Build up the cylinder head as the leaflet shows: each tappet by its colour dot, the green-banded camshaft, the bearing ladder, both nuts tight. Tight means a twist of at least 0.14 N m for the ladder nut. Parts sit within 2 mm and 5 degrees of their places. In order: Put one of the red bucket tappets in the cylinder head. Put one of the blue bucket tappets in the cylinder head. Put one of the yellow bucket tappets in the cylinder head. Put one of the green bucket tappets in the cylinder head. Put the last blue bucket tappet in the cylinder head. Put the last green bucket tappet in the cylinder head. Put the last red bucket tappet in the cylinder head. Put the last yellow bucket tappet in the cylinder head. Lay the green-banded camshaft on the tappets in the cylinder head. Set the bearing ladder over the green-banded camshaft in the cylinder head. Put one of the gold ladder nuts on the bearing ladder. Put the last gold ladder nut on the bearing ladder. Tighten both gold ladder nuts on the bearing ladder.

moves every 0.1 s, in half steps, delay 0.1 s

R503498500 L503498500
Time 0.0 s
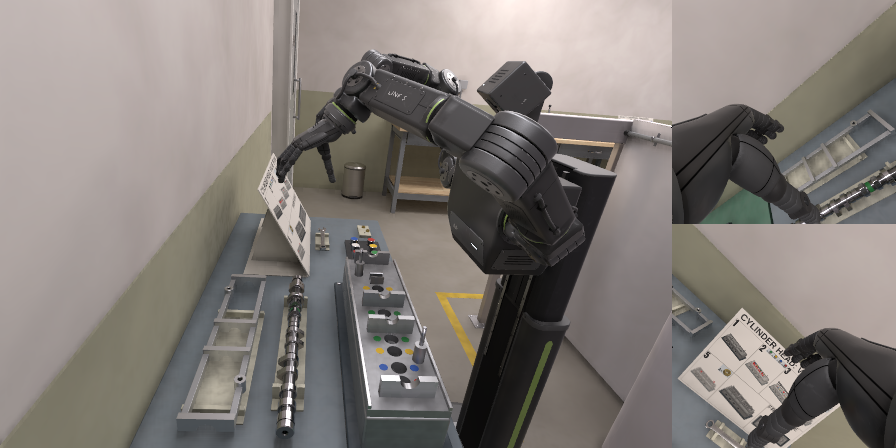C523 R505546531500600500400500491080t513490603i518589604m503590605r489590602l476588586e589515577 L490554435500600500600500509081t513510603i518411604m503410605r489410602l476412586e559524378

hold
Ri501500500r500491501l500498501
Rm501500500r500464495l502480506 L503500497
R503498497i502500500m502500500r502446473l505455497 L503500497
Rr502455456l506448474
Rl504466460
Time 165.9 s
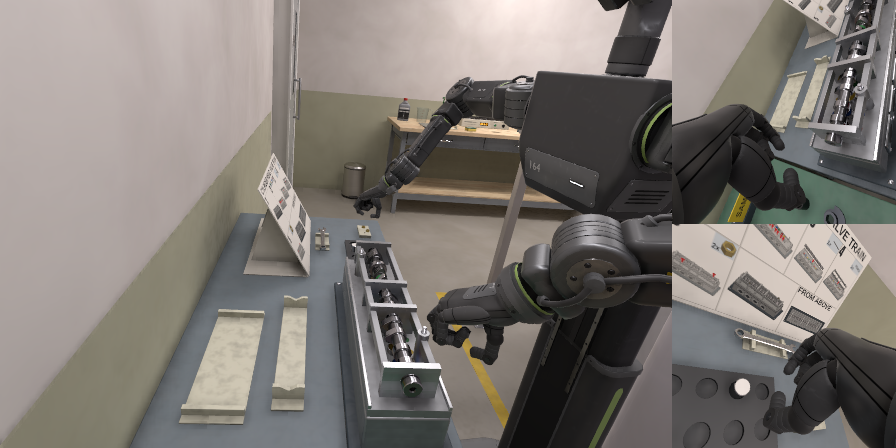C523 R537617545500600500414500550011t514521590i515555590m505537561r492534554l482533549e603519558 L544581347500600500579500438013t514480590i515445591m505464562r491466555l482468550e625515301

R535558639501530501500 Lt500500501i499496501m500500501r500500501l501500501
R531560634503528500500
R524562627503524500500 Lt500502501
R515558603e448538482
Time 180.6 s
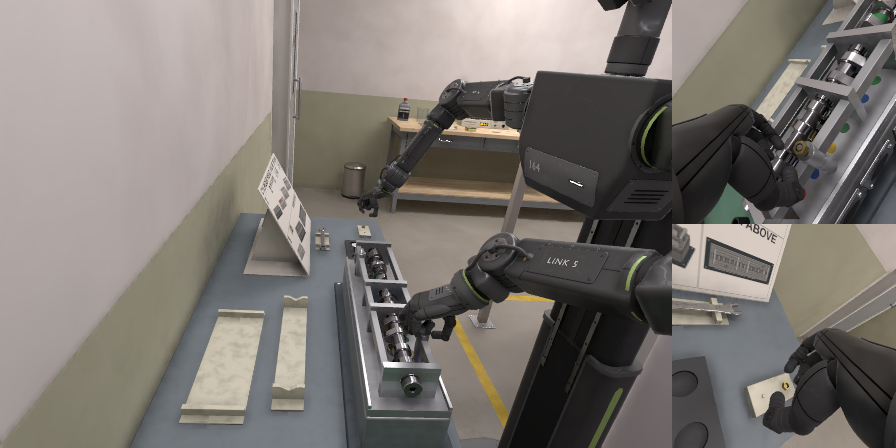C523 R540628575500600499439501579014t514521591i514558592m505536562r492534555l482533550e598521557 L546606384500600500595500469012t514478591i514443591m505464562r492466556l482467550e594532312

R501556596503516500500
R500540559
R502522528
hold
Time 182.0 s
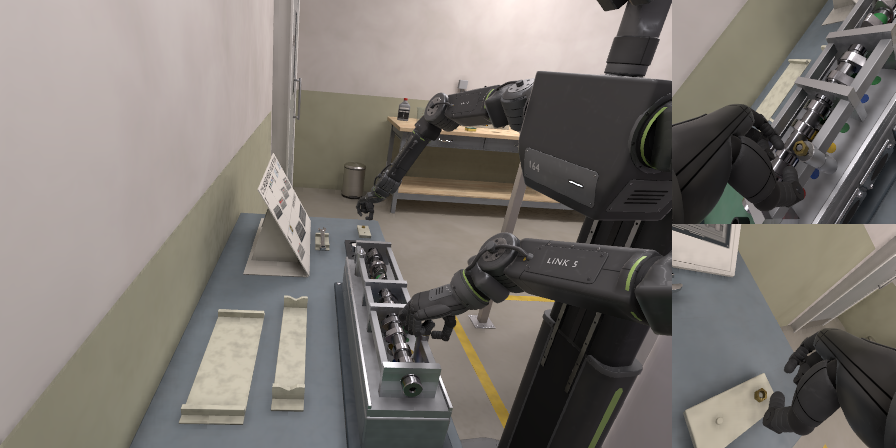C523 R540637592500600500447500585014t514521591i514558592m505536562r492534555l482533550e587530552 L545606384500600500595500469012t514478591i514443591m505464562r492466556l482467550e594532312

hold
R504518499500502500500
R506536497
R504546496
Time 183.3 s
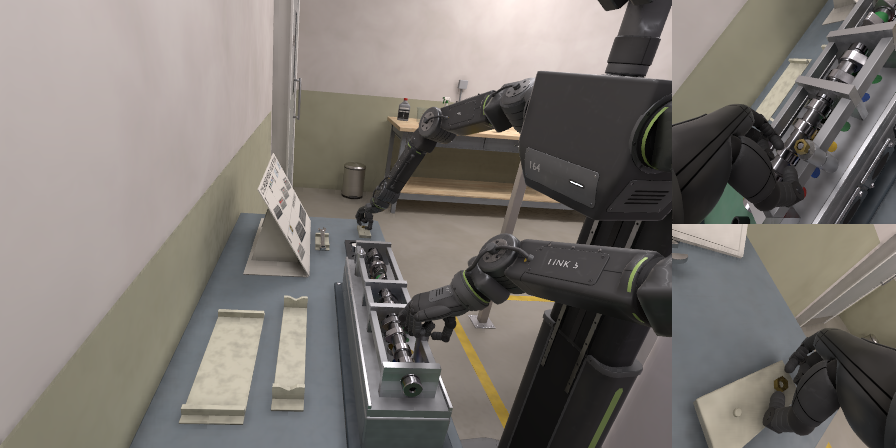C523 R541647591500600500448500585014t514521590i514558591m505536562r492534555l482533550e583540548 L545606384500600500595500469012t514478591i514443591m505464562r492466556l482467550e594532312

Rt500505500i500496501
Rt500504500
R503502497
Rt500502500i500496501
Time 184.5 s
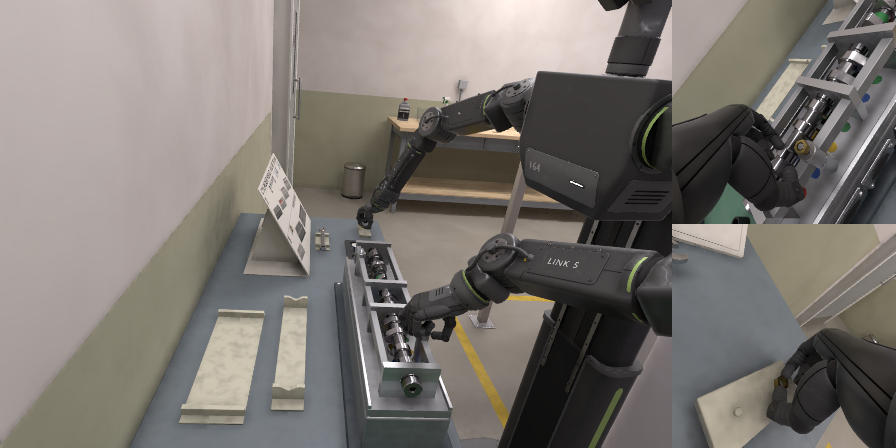C523 R541647591500600500448500585004t514526590i515549591m505536562r492534555l482533550e583540548 L545606384500600500595500469012t514478591i514443591m505464562r492466556l482467550e594532312

Rt501504499i501497499r500500497
Rt500503499m500500497l500500498
R501498499
R501490499m500500497r500500498l501500498
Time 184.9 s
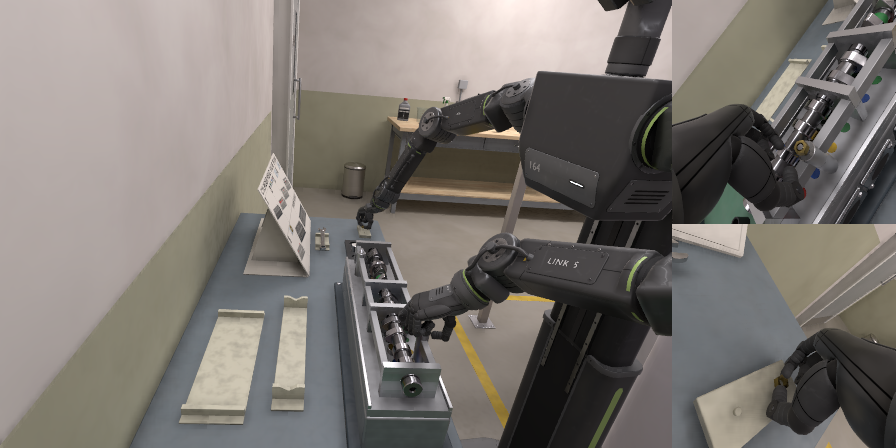C523 R541647591500600500448500585003t514527590i516549591m505536559r492533553l482533547e583540548 L545606384500600500595500469012t514478591i514443591m505464562r492466556l482467550e594532312

R501484499
R503476500
R503464497
R503444497
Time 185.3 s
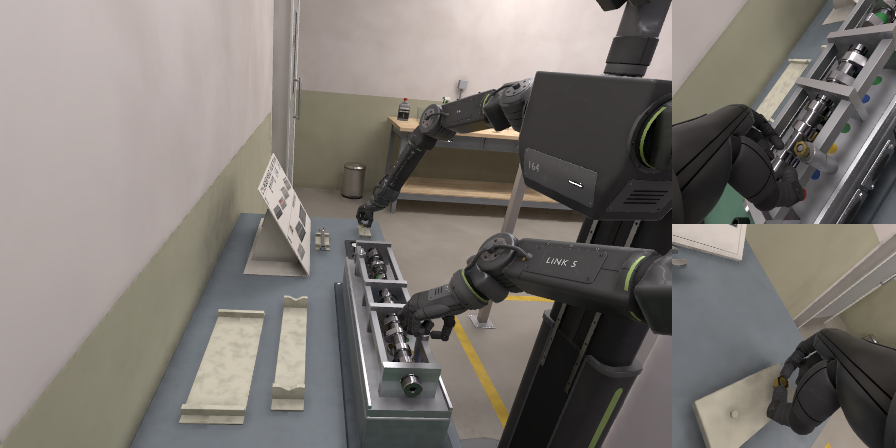C523 R541645591500600500448500585003t514527590i516549591m505536556r492533551l483533546e584538549 L545606384500600500595500469012t514478591i514443591m505464562r492466556l482467550e594532312

R498434474499496501500t501503499i500497499m500501499r500501499l500501499
R494434437499490501500
R489446396499484501500
R484458366500478500500
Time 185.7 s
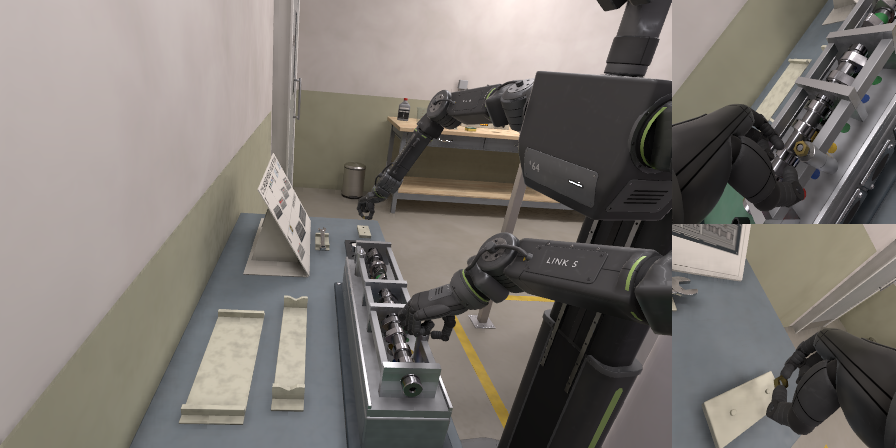C523 R540635586500600500445500584003t515527590i516549591m505537555r492534550l482534545e589528553 L545606384500600500595500469012t514478591i514443591m505464562r492466556l482467550e594532312

R481466349500476500500
R479472340497474500500
R480472339497474500500
R480470339497474500500
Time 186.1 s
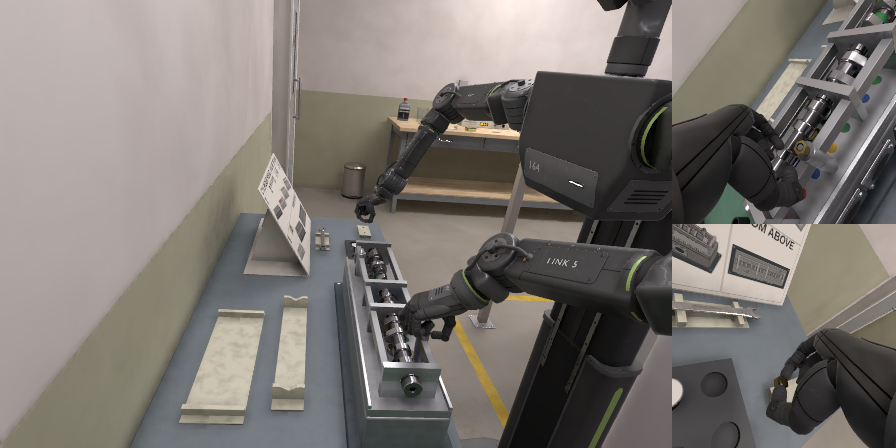C523 R536629561500600500434500575003t515527590i516549591m505537555r492534550l482534545e593524555 L545606384500600500595500469012t514478591i514443591m505464562r492466556l482467550e594532312

R482464341500472500500
R485456344500470500500
R486446345500464500500
R487438349499456501500
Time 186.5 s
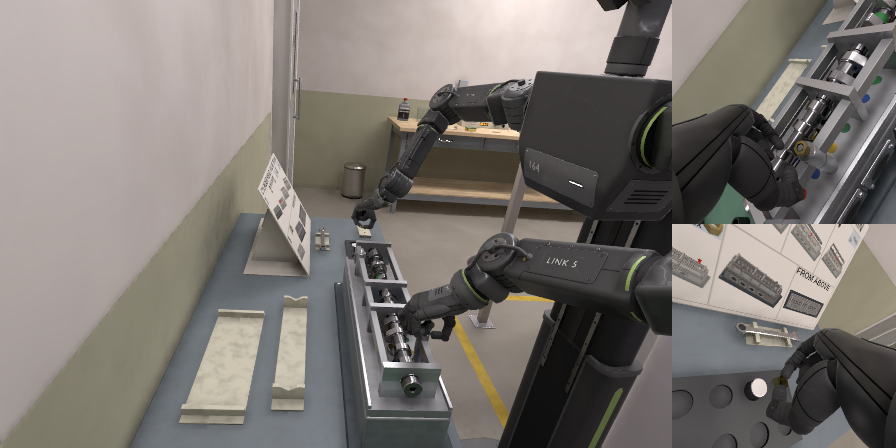C523 R533623534500600500423500564003t515527590i516549591m505537555r492534550l482534545e590525554 L545606384500600500595500469012t514478591i514443591m505464562r492466556l482467550e594532312

R490428352497448500500
R492418358497442500500e480492493
R494416360500440500500e472492490
R492416361500440500500e462494486
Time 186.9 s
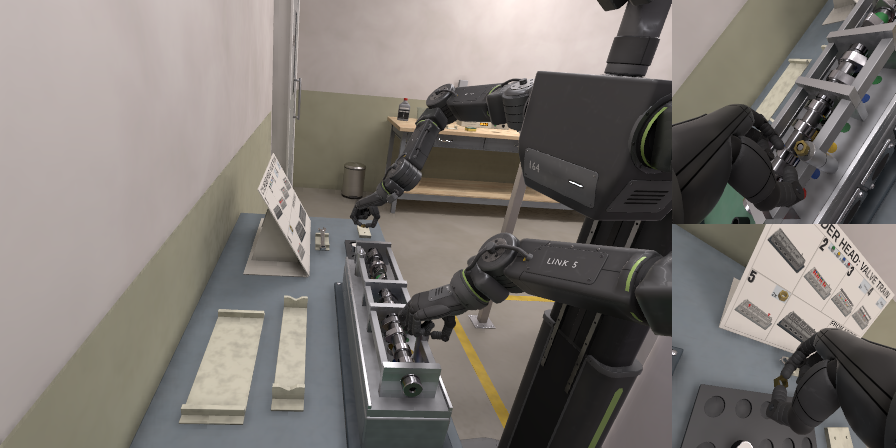C523 R530611510500600500407500538003t515527590i516549591m505537555r492534550l482534545e588525553 L545606384500600500595500469012t514478591i514443591m505464562r492466556l482467550e594532312

R491430365500436500500
R487448373497430500500
R485470386497422500500
R483486399499418501500
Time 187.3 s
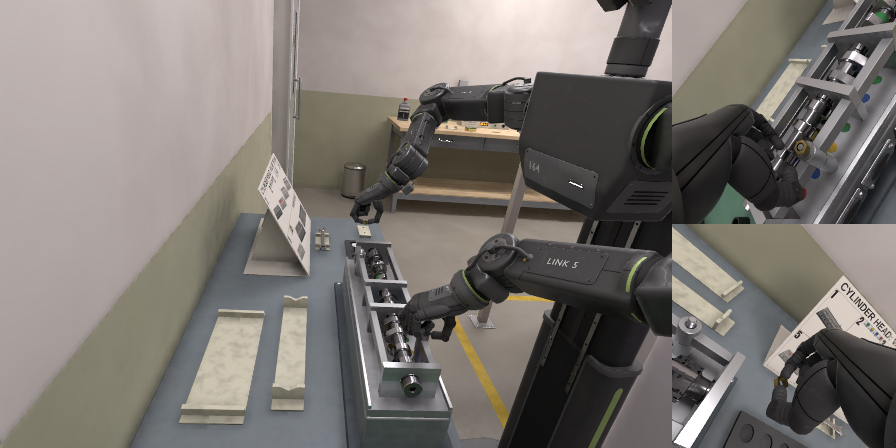C523 R528600487501600500400501500003t515527590i516549591m505537555r492534550l482534545e581524551 L545606384500600500595500469012t514478591i514443591m505464562r492466556l482467550e594532312

R482498406499414501500
R480506410499414501500e445496466
R481510420497424500500
R483510437499440501500
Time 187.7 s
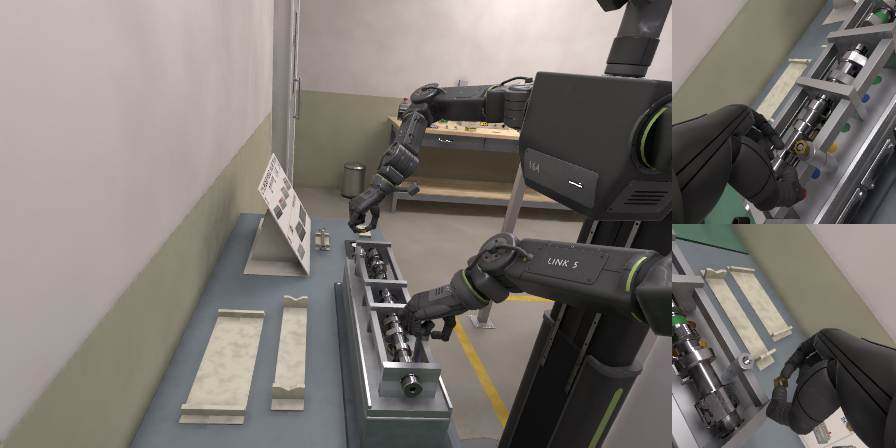C523 R524600472501600501412501453003t515527590i516549591m505537555r492534550l482534545e573524547 L545606384500600500595500469012t514478591i514443591m505464562r492466556l482467550e594532312

R489506456499460501500
hold
hold
hold
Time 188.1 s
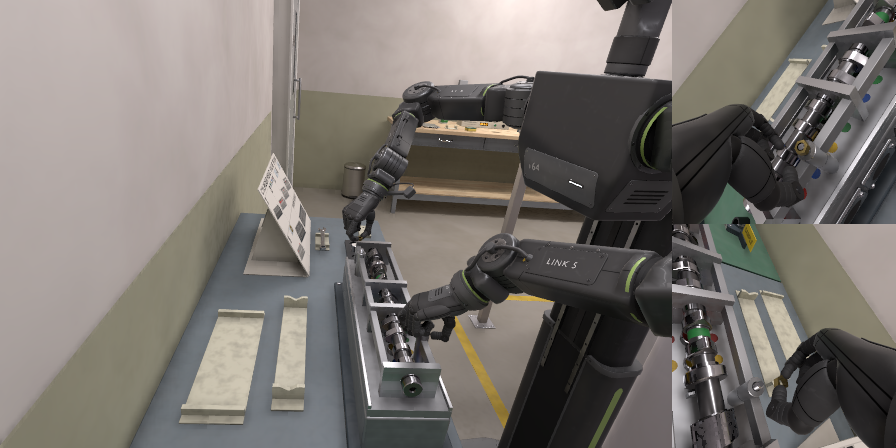C523 R522601464500600500425500434003t515527590i516549591m505537555r492534550l482534545e566523542 L545606384500600500595500469012t514478591i514443591m505464562r492466556l482467550e594532312

hold
hold
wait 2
R503500500
hold
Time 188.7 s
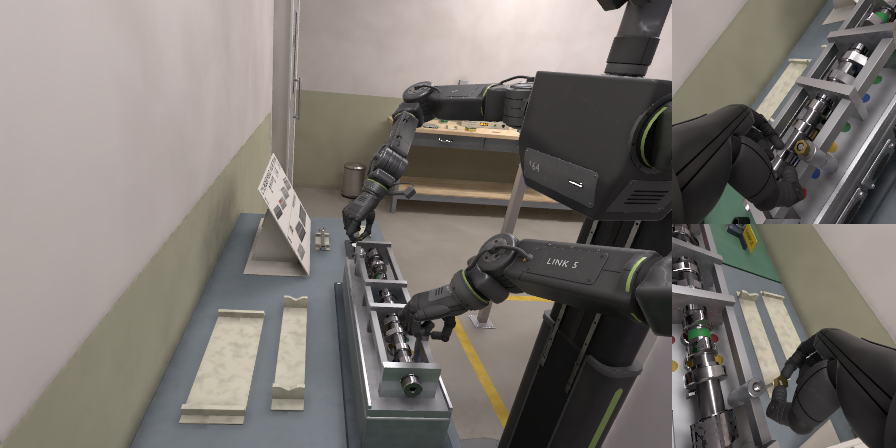C523 R522601464500600500425500434003t515527590i516549591m505537555r492534550l482534545e566524542 L545606384500600500595500469012t514478591i514443591m505464562r492466556l482467550e594532312

hold
R510508496
R515516492
R516522491
R512520492
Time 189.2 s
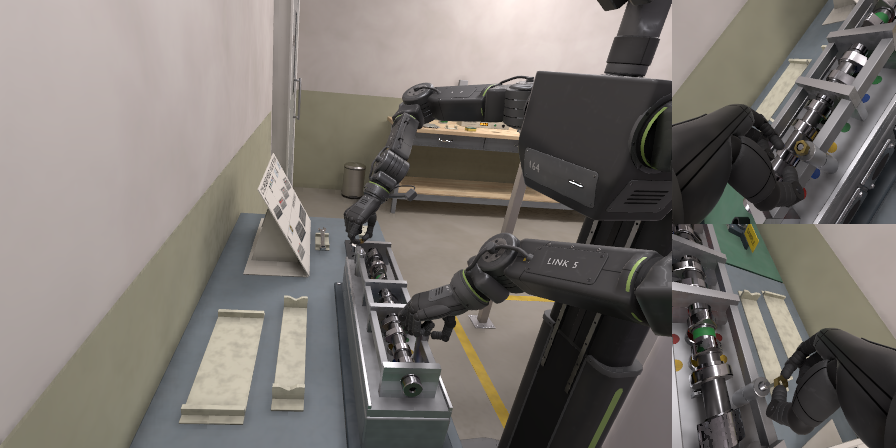C523 R523603464500600500425500434003t515527590i516549591m505537555r492534550l482534545e566524542 L545606384500600500595500469012t514478591i514443591m505464562r492466556l482467550e594532312

R507516496
R504510499t500502500i500497498r499501499
R503506500
R503502500
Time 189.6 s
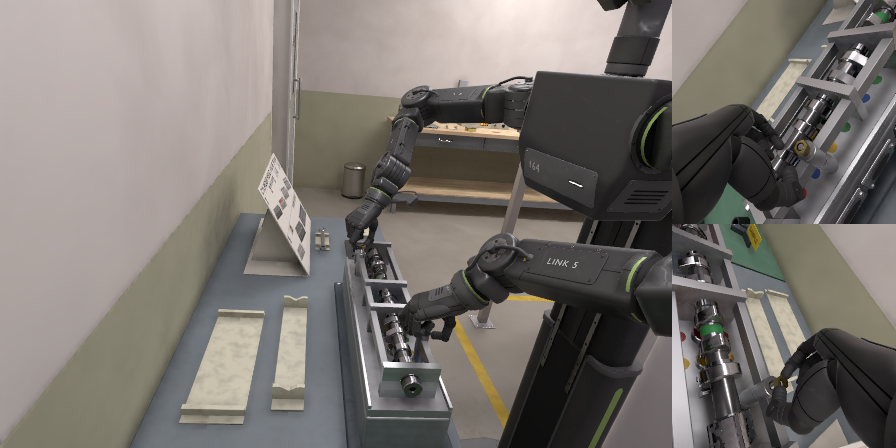C523 R524605463500600500425500434004t515526590i515549591m505537555r492535550l482534545e566526541 L545606384500600500595500469012t514478591i514443591m505464562r492466556l482467550e594532312

R501502499
hold
R501502499
R500502500t500504499i500497499
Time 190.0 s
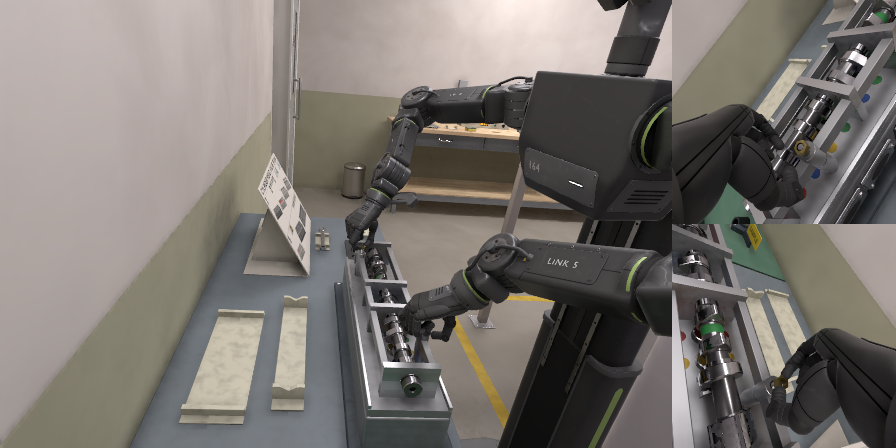C523 R524606463500600500425500434004t515526591i515548591m505537555r491535549l482534545e565527541 L545606384500600500595500469012t514478591i514443591m505464562r492466556l482467550e594532312

R501504501
R503504500
R503506500
R503504500
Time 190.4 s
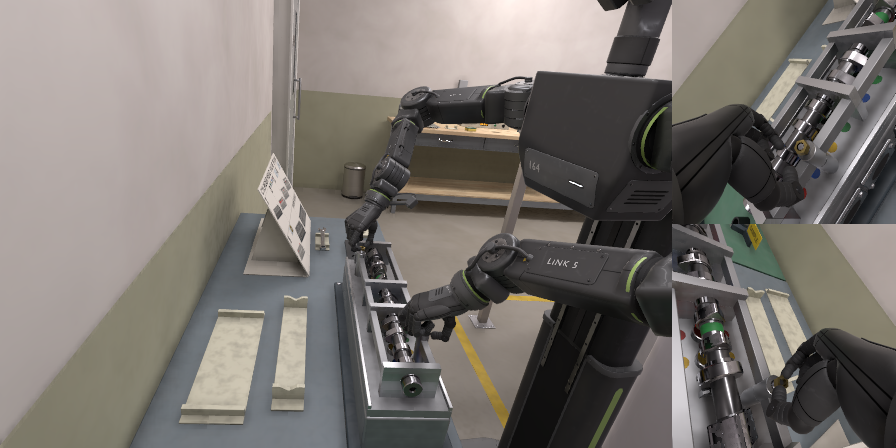C523 R524607463500600500425500434003t515527591i515549591m505537555r491535549l482534545e565527541 L545606384500600500595500469012t514478591i514443591m505464562r492466556l482467550e594532312

hold
hold
R504500502
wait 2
Rt500502499i501496498
Rt500501500i500499500
Rt500499500i500501500
Rt500498500
Rt500497500i500502500
Rt500497500i500502500
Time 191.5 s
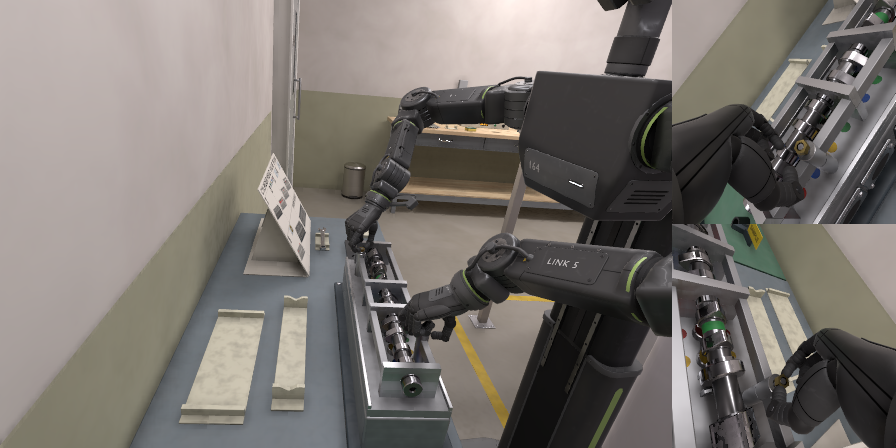C523 R524607463500600500425500434006t515526591i515551592m505537555r491535549l482534545e565528541 L545606384500600500595500469012t514478591i514443591m505464562r492466556l482467550e594532312

Rt500495500i499506500m500500501r500500501l500500501
Rt500497500m500499504l500499502
Rm500500505r500500502l500498503
Rm500500505
R500498500r500500502l501499502
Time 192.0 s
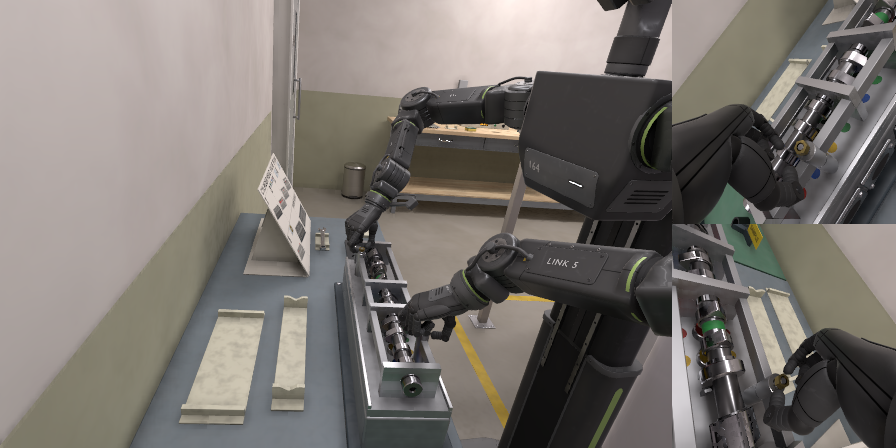C523 R524607463500600500425500434012t514522591i514557592m505537559r491535551l482533547e565528541 L545606384500600500595500469012t514478591i514443591m505464562r492466556l482467550e594532312

R494498505m500500502
R490498512r500500502
R485498516l500500501
R485498516r500500502
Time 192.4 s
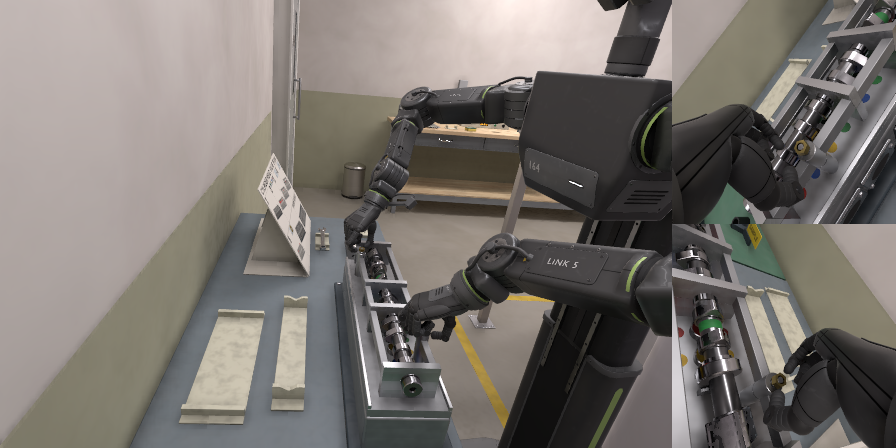C523 R523607464500600500425500434013t514522591i514557592m505537562r491535553l482532549e565527541 L545606384500600500595500469012t514478591i514443591m505464562r492466556l482467550e594532312

R490498512
Rl500501501
Rr500499501
hold
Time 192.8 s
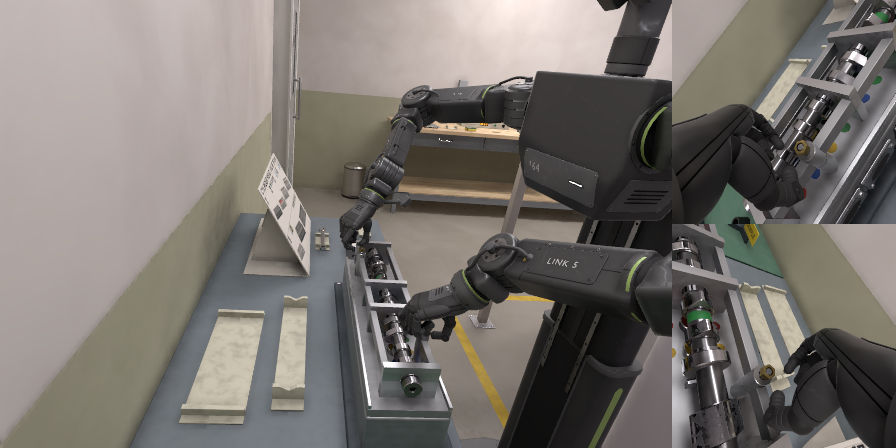C523 R521607466500600500425500434013t514522591i514557592m505537562r491535554l482532550e566526541 L545606384500600500595500469012t514478591i514443591m505464562r492466556l482467550e594532312

hold
R501500483500498500500 L517502506500502503500
R502500466 L530504516
R513500455 L534504531
R529498457 L525502542
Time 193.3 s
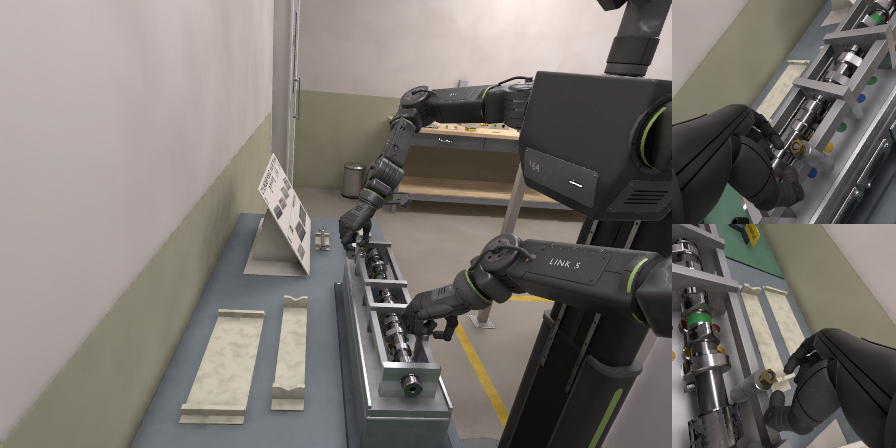C523 R521607464500600500425500433013t514522591i514557592m505537562r492534555l482533550e564527540 L547606385499600500595501469012t514478591i514443591m505464562r492466556l482467550e594533312

R542498472 L505500547
R549498488t506502499 L491500541
R535498509t505503498 L475500514
R516498529t501501499e522486521 L466500490e483486505
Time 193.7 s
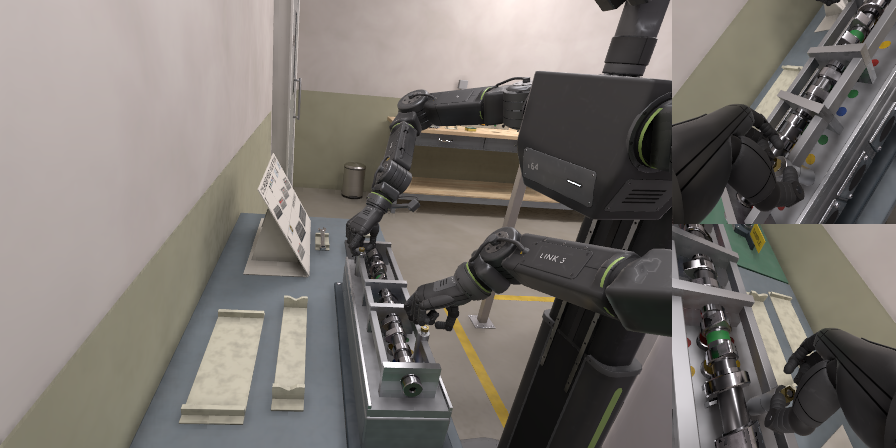C523 R526607460500600500426500433013t514521591i514557592m505537562r492534555l482533550e564529539 L549607393499600500595501468013t514478591i514443591m505464562r492466556l482467550e590537316

R491498541 L470498467
R470498541 L484498455
R461500522 L504498453
R460502501i500497499 L516500461500500500500
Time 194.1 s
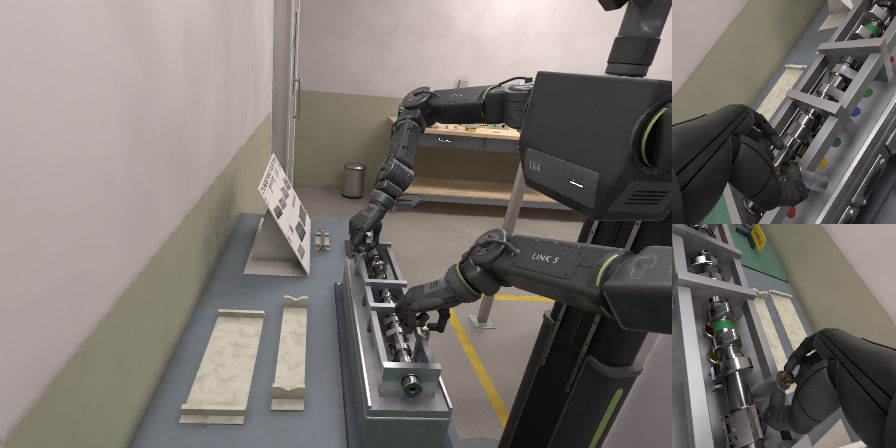C523 R526607465500600500426500433013t515522590i514560593m505537562r492534555l482533550e567527542 L545607389499600500595501468014t518480592i514443591m505464562r492466556l482467550e590534315

R474500475i500498499 L532500487t498498499
R496498460 L539500513t499499499
R522498459 L531498537
R540498466 L518498549
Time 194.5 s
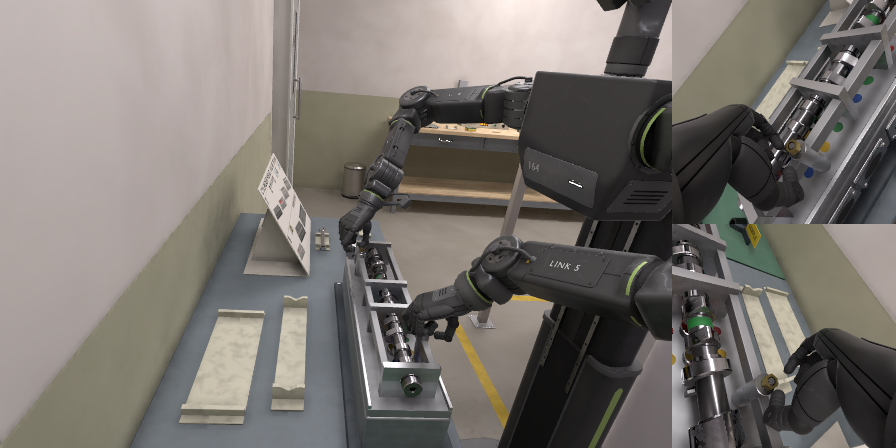C523 R521607463500600500425500433013t514521590i514557591m505537562r492534555l482533550e564527539 L548607386499600500595501468012t514478590i514443591m505464562r492466556l482467550e594534312

R548498481t504501500 L498500545
R543498496t506503499 L480500526i500502500e462502524
R523498522t502501500 L468502497
R500498538 L464500476
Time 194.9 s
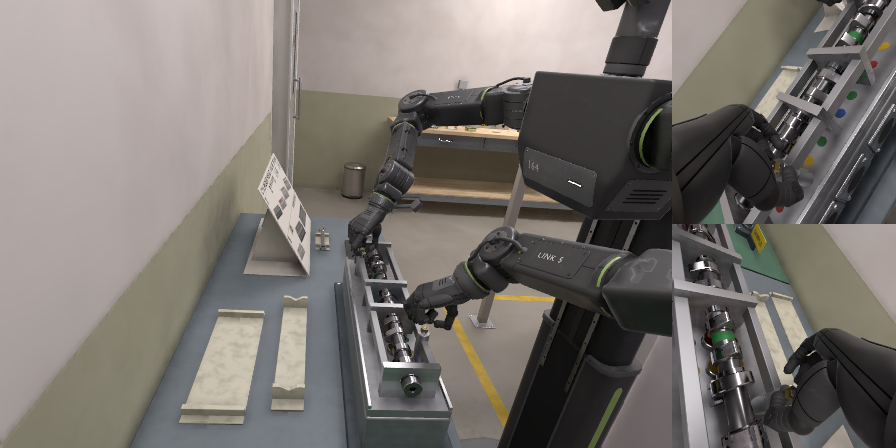C523 R527607460500600500426500433012t514522590i514557591m505537562r492534555l482533550e564529539 L549607393500600500595500468012t514477590i514443591m505464562r492466556l482467550e589537316

R478498541t499500500 L478498461
R465500532 L495498453
R460502512e482484489 L511500455
R465500486e471492477 L525500471t496498499
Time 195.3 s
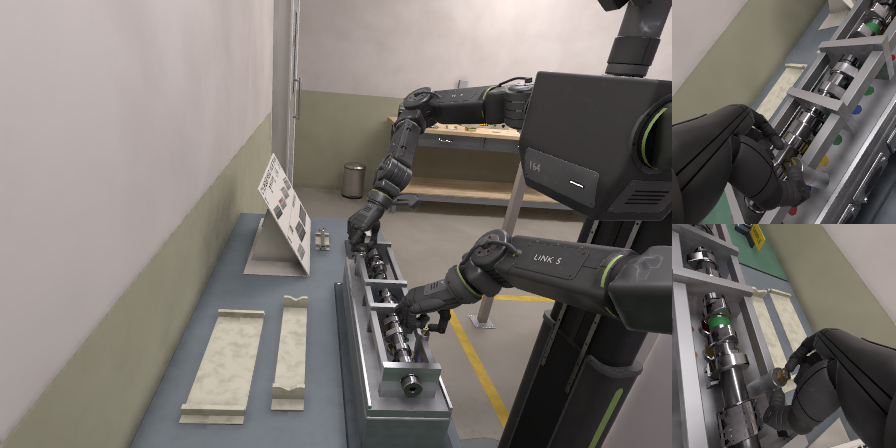C523 R525607466500600500426500433013t514522590i514559592m505537562r492534555l482533550e567527542 L545607388500600500595500468014t517480591i514443592m505464562r492466556l482467550e591534314

R486498464e470504473 L537500502t499499500
R509498457 L537498529
R533498462 L523498544t501500501
R547498474t503500500 L505498550t501500500
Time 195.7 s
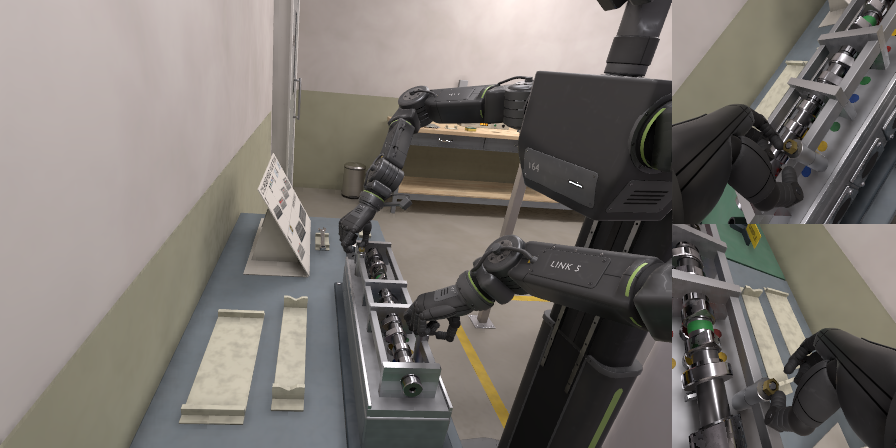C523 R521608462500600500425500433012t512522591i514557591m505537562r492534555l482533550e563527539 L549607386499600500595500468012t513478590i514443592m505464562r492466556l482467550e594534312

R547498489t508501499 L487500536
R534498510 L473500511
R510500532t501501499 L467500481e489486502
R488500543t499500500 L470500465e505478490
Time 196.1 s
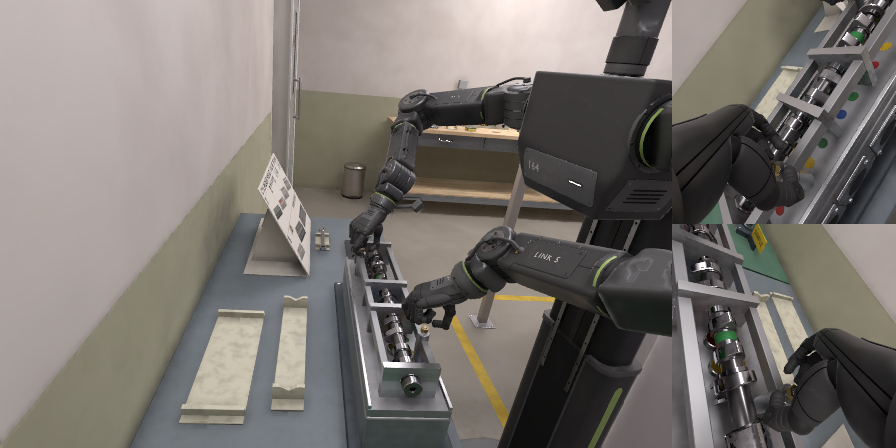C523 R528607460500600500425500433012t515522590i514557591m505537562r492534555l482533550e565529540 L548607393500600500595500468012t514478590i514443592m505464562r492466556l482467550e589537316

R470500538 L488498457
R459498524i500499500 L504500453
R462500497 L519500467t495498499
R476500473 L533500489
